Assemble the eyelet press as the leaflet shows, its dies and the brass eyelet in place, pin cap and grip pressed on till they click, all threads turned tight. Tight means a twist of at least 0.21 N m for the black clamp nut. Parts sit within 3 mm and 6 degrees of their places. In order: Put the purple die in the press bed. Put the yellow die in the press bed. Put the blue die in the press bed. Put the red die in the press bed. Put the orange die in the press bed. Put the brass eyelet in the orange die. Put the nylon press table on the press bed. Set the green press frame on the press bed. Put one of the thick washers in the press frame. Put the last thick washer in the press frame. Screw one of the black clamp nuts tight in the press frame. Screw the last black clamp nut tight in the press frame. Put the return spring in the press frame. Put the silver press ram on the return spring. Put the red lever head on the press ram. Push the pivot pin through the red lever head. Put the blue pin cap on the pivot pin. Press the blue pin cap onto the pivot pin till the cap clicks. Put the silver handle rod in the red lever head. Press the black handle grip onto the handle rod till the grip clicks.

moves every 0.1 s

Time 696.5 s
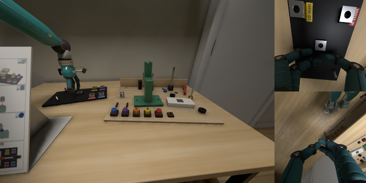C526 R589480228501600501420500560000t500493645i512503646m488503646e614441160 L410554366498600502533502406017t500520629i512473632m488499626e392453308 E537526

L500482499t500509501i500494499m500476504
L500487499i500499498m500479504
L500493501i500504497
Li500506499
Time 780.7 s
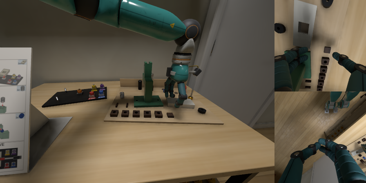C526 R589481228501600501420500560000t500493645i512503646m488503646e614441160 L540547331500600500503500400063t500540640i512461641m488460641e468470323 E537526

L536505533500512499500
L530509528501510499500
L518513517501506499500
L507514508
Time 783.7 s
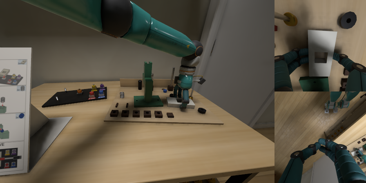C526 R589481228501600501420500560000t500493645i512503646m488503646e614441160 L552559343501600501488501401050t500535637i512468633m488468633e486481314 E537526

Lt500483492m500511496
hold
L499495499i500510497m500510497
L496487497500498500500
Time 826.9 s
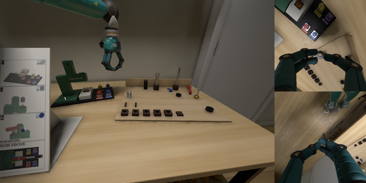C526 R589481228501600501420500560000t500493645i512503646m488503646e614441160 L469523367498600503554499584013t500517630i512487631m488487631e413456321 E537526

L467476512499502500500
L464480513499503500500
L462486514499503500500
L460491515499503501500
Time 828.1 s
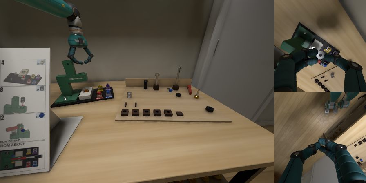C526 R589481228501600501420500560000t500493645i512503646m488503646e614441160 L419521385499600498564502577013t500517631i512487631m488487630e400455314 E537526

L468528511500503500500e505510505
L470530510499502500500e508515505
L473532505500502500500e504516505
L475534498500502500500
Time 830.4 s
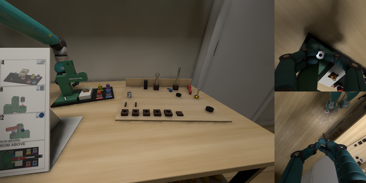C526 R589481228501600501420500560000t500493645i512503646m488503646e614441160 L400552374499600498567503574013t500517631i512487631m488487630e392460309 E537526

L500506500
L500506500
L500506500
L499506500
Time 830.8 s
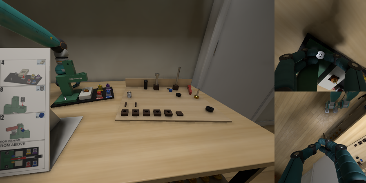C526 R589481228501600501420500560000t500493645i512503646m488503646e614441160 L400555374499600498567503574013t500517630i512487631m488487631e393462310 E537526

L500506500
L500506500
L499506500
L500506500
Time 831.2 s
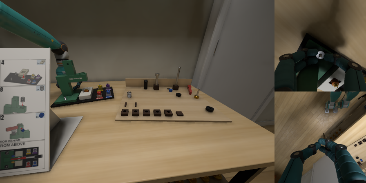C526 R589481228501600501420500560000t500493645i512503646m488503646e614441160 L400557374499600498567503574013t500517630i512487631m488487631e393463310 E537526

L499505500
hold
L499502500
L500500500
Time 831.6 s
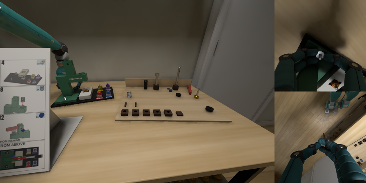C526 R589481228501600501420500560000t500493645i512503646m488503646e614441160 L400558375499600498567502574013t500516630i512486631m488487631e393464311 E537526

hold
hold
hold
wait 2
Lt500494496i500505498m500504497
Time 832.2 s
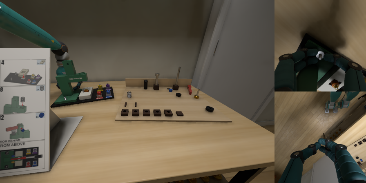C526 R589481228501600501420500560000t500493645i512503646m488503646e614441160 L400558374499600498567502574013t500516630i512486631m488487631e393464311 E537526

Lt500499500i500501500m500501500
Lt500501500i500499500m500499500
Lt500503500i500497500m500497500
Lt500505500i500495500m500495500
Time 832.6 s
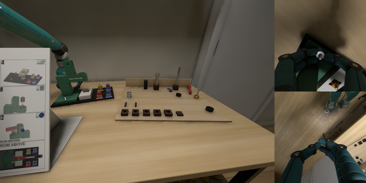C526 R589481228501600501420500560000t500493645i512503646m488503646e614441160 L400558374499600498567503574016t500518630i512485631m488485631e393464311 E537526

Lt500503500
Lm500497500
hold
Lm500498500
L500499500
L500495500
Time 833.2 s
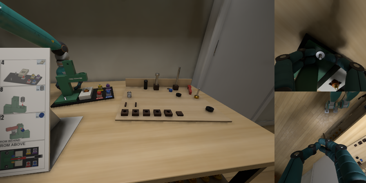C526 R589481228501600501420500560000t500493645i512503646m488503646e614441160 L400558374499600498567503574022t500520630i512481631m488481631e393464311 E537526

L500489501
L500480503
L499470507
L496471515
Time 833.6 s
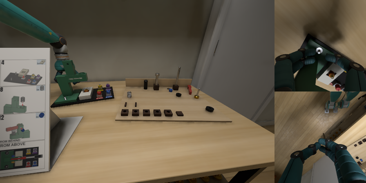C526 R589481227501600501420500560000t500493645i512503646m488503646e614441160 L399548377499600498567502575022t500520630i512481631m488480631e393460310 E537526

L491484525
L490496531
L492500527
L495500518
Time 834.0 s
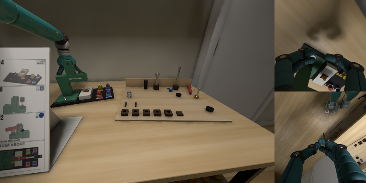C526 R589481228501600501420500560000t500493645i512503646m488503646e614441160 L396545387499600497567503574022t500520630i512481631m488480631e402468316 E537526

L497500509
hold
hold
L500500500
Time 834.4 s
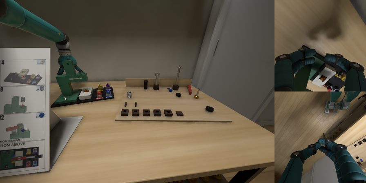C526 R589481228501600501420500560000t500493645i512503646m488503646e614441160 L395545389499600498567503574022t500520630i512481631m488480631e405471318 E537526

hold
B501499500
B505495496
B513488491
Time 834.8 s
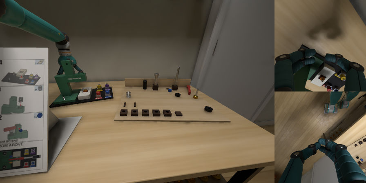C526 R589480227501600501420500560000t500493645i512503646m488503646e614441160 L395546389499600498567502575022t500520630i512481631m488480631e405471318 E537526

B522479484
B529473480
B532470478
B531471479
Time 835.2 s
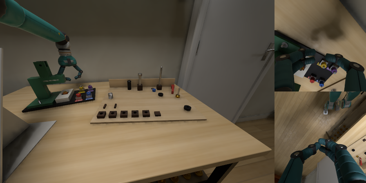C526 R589481228501600501420500560000t500493645i512503646m488503646e611441160 L395545389499600498567503574022t500520630i512481631m488480631e401471317 E537526

B526475482
B519482486
B509491493
hold
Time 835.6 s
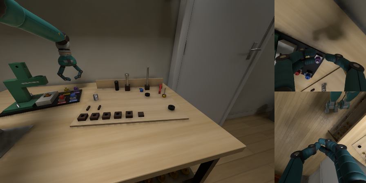C526 R589481228500600501420500560000t500493645i512503646m488503646e613441160 L395545389498600498567503575022t500520630i512481631m488480631e404470318 E537526

hold
hold
hold
hold
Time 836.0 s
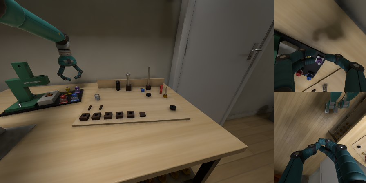C526 R589481228501600501420500560000t500493645i512503646m488503646e614441160 L395545389499600498567503575022t500520630i512481631m488480631e405471318 E537526

hold
hold
hold
hold
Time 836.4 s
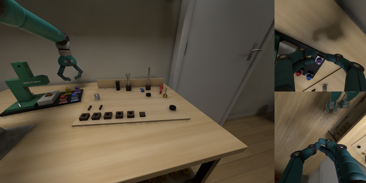C526 R589481228501600501420500560000t500493645i512503646m488503646e614441160 L395545389499600498567503575022t500520630i512481631m488480631e405471318 E537526

L502499500i500499500
L507496497t500508500i500491500m500492500
L515492494499500501500t500515503i500483505m500483505
L528487490498501502500t500518510i500480514m500480514
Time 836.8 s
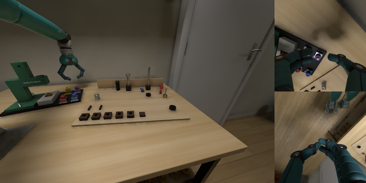C526 R589481228501600501420500560000t500493645i512503646m488503646e614441160 L400543387498600497567504574042t500530632i512471634m488470634e403467317 E537526

L540483487498502502500t500526515i500478513m500478513
L545483484498502502500t500525512i500479509m500480509
L546486483498501502500i500485504m500485504
L548490484498501502500i500488501m500489501
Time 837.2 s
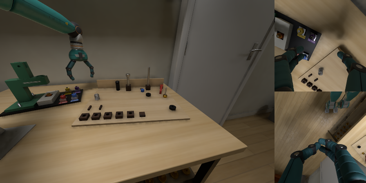C526 R589481228501600501420500560000t500493645i512503646m488503646e614441160 L419536381494600495568508573093t500557646i512447646m488447647e400460315 E537526

L548493484497501502500
L549497483497502502500t500501499
L549499483497502502500i500499500m500498500
L549500483497501502500
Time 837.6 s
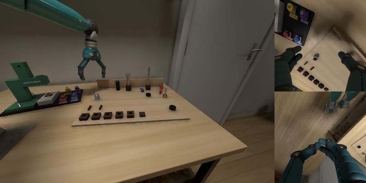C526 R589481228501600501420500560000t500493645i512503646m488503646e614441160 L440535373491599491570513571099t500558645i512442646m488442646e405459318 E537526

L549500483498501502500t500501500
L549500483498502502500
L549500483498502502500e527503511
L549500484497501502500e530503511
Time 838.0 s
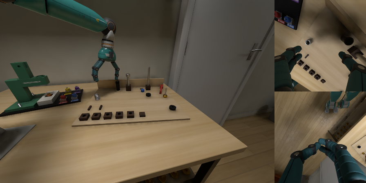C526 R589481227501600501420500560000t500493645i512503646m488503646e614441160 L462535366487598488571517569100t500559645i512442646m488442646e415461322 E537526

L549502486497501502500
L547510495
L545514506499501501500
L537521515
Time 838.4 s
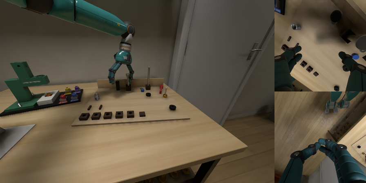C526 R589480228501600501420500560000t500493645i512503646m488503646e614441160 L481539365485598485571521567100t500559645i512442646m488442646e432466327 E537526

L529523520
L519518518
L511511511
L505505505
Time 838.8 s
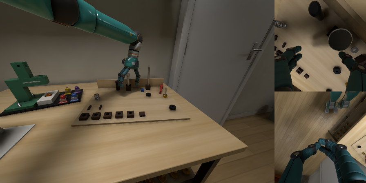C526 R589480228501600501420500560000t500493645i512503646m488503646e614441160 L489546372485598485571522567100t500559645i512442646m488442646e447473327 E537526

hold
L500500501
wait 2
Li500499500
Lt500507499i500492499m500493499
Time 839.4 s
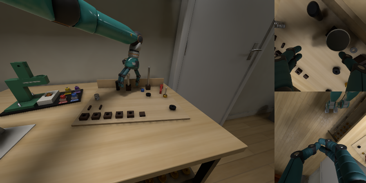C526 R589480228501600501420500560000t500493645i512503646m488503646e614441160 L489546372485598486571521567100t500559645i512442646m488442646e448473327 E537526

Lt500521494i500478495m500478495
Lt500534487i500466489m500468490
Lt500533484i500467486m500468486
Lt500523487i500476487m500474486
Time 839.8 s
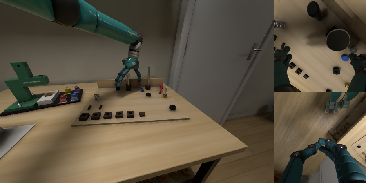C526 R589480228501600501420500560000t500493645i512503646m488503646e614441160 L489546372485598486571521567126t500589635i512411638m488413638e448473327 E537526

Lt500512491i500486491m500485490
Lt500506495
hold
L500501500
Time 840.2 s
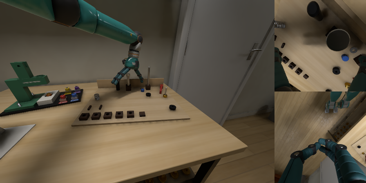C526 R589480228501600501420500560000t500493645i512503646m488503646e614441160 L489546372485598486571521567126t500602626i512397629m488398629e448473327 E537526

L500505500
L500510500
L500517500
L500522501
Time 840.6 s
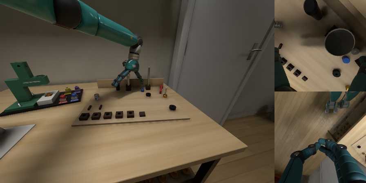C526 R589480228501600501420500560000t500493645i512503646m488503646e614441160 L489550372485598486571521567126t500602626i512397629m488398629e449475327 E537526

L500520501
L500513501
hold
hold
